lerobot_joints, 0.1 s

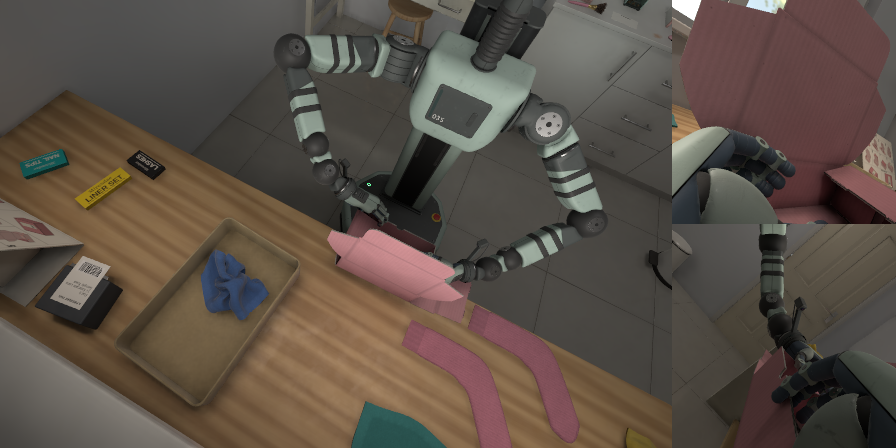R joints 108 50 46 112 2 -29 -108, 414 -75 819, -2 40 -91, -1 91 40, 49, tips 11 7 104, 18 65 105, 4 72 105, -10 68 102. L joints 39 59 102 102 -20 -22 -46, 481 101 823, -2 -99 -10, -97 5 -24, 42, tips 17 -13 104, 18 -67 105, 4 -67 105, -8 -68 102. Torso joints 624. Base. Camera 915 -48 1664, -44 -11 -89, -45 88 11
{"right_j1.pos": 107.9, "right_j2.pos": 50.3, "right_j3.pos": 45.6, "right_j4.pos": 111.9, "right_j5.pos": 1.8, "right_j6.pos": -29.1, "right_j7.pos": -107.7, "right_grip.pos": 61, "right_thumb_x.pos": 10.5, "right_thumb_y.pos": 6.7, "right_thumb_z.pos": 103.6, "right_index_x.pos": 17.6, "right_index_y.pos": 64.9, "right_index_z.pos": 105.3, "right_middle_x.pos": 4.4, "right_middle_y.pos": 72.1, "right_middle_z.pos": 104.8, "right_ring_x.pos": -10.4, "right_ring_y.pos": 67.5, "right_ring_z.pos": 102.1, "left_j1.pos": 39.5, "left_j2.pos": 59.0, "left_j3.pos": 102.0, "left_j4.pos": 101.8, "left_j5.pos": -20.3, "left_j6.pos": -22.1, "left_j7.pos": -45.6, "left_grip.pos": 52, "left_thumb_x.pos": 16.8, "left_thumb_y.pos": -12.7, "left_thumb_z.pos": 104.2, "left_index_x.pos": 17.8, "left_index_y.pos": -67.0, "left_index_z.pos": 105.1, "left_middle_x.pos": 3.6, "left_middle_y.pos": -67.0, "left_middle_z.pos": 105.2, "left_ring_x.pos": -8.1, "left_ring_y.pos": -67.8, "left_ring_z.pos": 101.8, "t1.pos": 624.0, "forward.pos": 0.0, "left.pos": 0.0, "turn_left.pos": 0.0}

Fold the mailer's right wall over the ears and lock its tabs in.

{"right_j1.pos": 105.7, "right_j2.pos": 52.6, "right_j3.pos": 46.1, "right_j4.pos": 110.5, "right_j5.pos": -1.8, "right_j6.pos": -33.2, "right_j7.pos": -108.7, "right_grip.pos": 74, "right_thumb_x.pos": 7.5, "right_thumb_y.pos": -0.3, "right_thumb_z.pos": 102.6, "right_index_x.pos": 17.7, "right_index_y.pos": 70.9, "right_index_z.pos": 105.3, "right_middle_x.pos": 7.4, "right_middle_y.pos": 78.1, "right_middle_z.pos": 103.8, "right_ring_x.pos": -9.4, "right_ring_y.pos": 75.5, "right_ring_z.pos": 101.1, "left_j1.pos": 38.9, "left_j2.pos": 58.0, "left_j3.pos": 101.8, "left_j4.pos": 100.1, "left_j5.pos": -20.4, "left_j6.pos": -22.9, "left_j7.pos": -45.0, "left_grip.pos": 53, "left_thumb_x.pos": 12.6, "left_thumb_y.pos": -12.8, "left_thumb_z.pos": 104.0, "left_index_x.pos": 17.8, "left_index_y.pos": -67.2, "left_index_z.pos": 105.1, "left_middle_x.pos": 3.6, "left_middle_y.pos": -66.5, "left_middle_z.pos": 105.4, "left_ring_x.pos": -10.6, "left_ring_y.pos": -67.4, "left_ring_z.pos": 101.7, "t1.pos": 623.5, "forward.pos": 0.0, "left.pos": -0.1, "turn_left.pos": 0.0}
